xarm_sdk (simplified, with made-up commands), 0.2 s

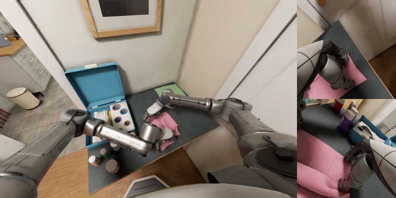R 524 -129 16, 0 1 -100, -22 98 1, 54, tips 13 15 134, 25 84 135, 7 86 135, -11 83 131. L 349 -176 16, 1 -1 -100, -21 98 -1, 55, tips 13 -14 134, 25 -86 136, 6 -84 136, -12 -84 131. Base. Head -12 46. Camera 133 -17 661, 68 -14 -72, -20 -98 0
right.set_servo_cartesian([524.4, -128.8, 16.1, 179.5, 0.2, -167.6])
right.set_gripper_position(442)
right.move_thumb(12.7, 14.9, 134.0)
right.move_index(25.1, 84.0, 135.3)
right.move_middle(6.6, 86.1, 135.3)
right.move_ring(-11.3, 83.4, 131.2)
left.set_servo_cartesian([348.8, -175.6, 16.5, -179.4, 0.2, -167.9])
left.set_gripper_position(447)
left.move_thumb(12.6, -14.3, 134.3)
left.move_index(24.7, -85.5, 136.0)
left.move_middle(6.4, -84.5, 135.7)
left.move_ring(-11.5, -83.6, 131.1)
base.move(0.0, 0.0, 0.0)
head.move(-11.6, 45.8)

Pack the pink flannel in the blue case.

right.set_servo_cartesian([524.3, -129.5, 12.0, 179.4, -0.1, -167.4])
right.set_gripper_position(314)
right.move_thumb(13.2, 17.9, 134.0)
right.move_index(25.0, 79.1, 135.3)
right.move_middle(6.1, 83.7, 135.3)
right.move_ring(-11.3, 78.6, 131.2)
left.set_servo_cartesian([348.9, -174.7, 11.2, -179.3, 0.0, -167.8])
left.set_gripper_position(313)
left.move_thumb(13.1, -17.3, 134.3)
left.move_index(24.7, -79.8, 135.9)
left.move_middle(6.4, -78.7, 135.7)
left.move_ring(-11.5, -78.8, 131.1)
base.move(0.1, -0.1, 0.0)
